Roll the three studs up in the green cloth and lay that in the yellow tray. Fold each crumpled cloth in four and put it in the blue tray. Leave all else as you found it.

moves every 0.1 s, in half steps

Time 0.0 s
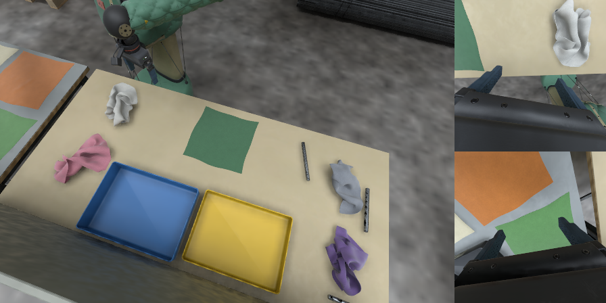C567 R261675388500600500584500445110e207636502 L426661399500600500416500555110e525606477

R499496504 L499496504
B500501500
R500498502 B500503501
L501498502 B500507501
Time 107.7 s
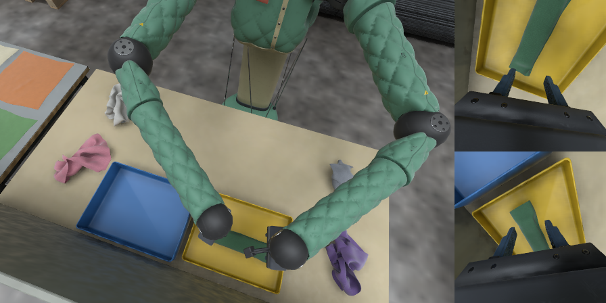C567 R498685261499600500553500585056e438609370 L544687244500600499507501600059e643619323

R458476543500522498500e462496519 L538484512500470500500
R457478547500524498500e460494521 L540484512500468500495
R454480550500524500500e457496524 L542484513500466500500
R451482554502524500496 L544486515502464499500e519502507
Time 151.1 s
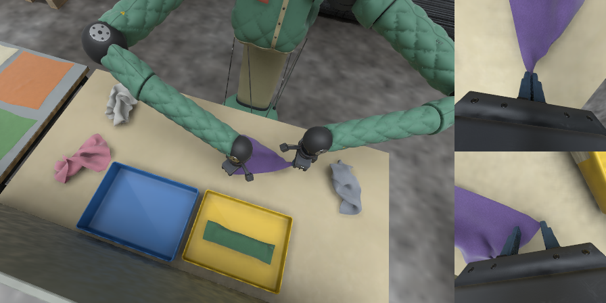C567 R518707317500600500425500434041e418608382 L579697320500600500532500595002e699620351

R500496502
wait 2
R500500502
R500504502
R500508502
R499510504
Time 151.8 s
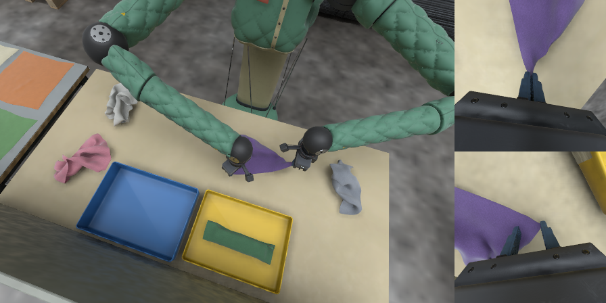C567 R518708317500600500425500434041e419608382 L579697320500600500532500595002e699620351

R499508504
R499506504
hold
hold
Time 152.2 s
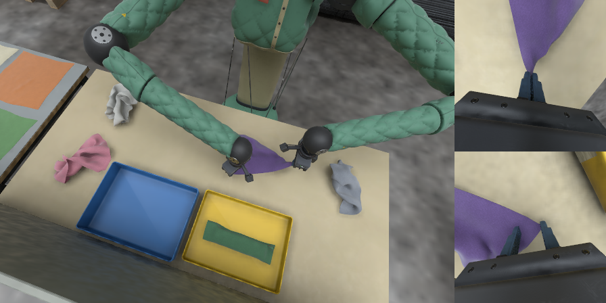C567 R518709317500600500425500434040e419609382 L579697320500600500532500595002e699620351

R498504501500500500496
R499504504
hold
hold
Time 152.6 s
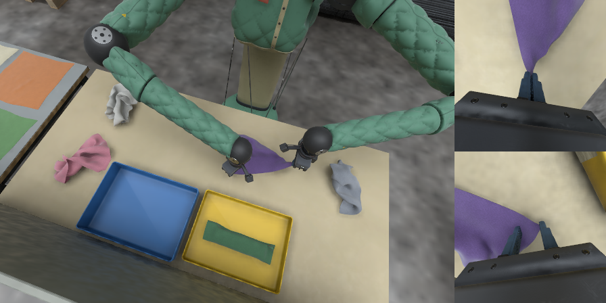C567 R518709317501600501425501434037e419609382 L579697320500600500532500595002e699620351

R499504504498498500496
hold
R499504504500500502496
hold
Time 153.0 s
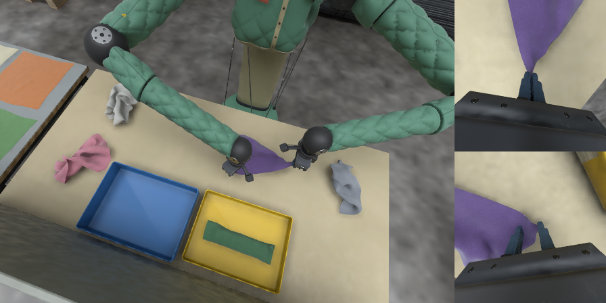C567 R518709317500600500425501433029e419609382 L579697320500600500532500595002e699620351

R499504504498500500496
R499504504498500500500
R499504504500500502496
hold
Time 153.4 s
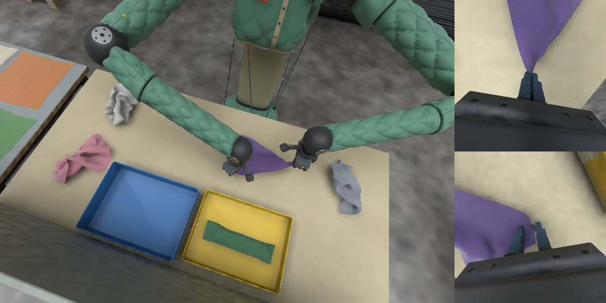C567 R519709317501600500425501433022e419609382 L579697320500600500532500595002e699620351

R499504504
R499504504498500500500
hold
hold
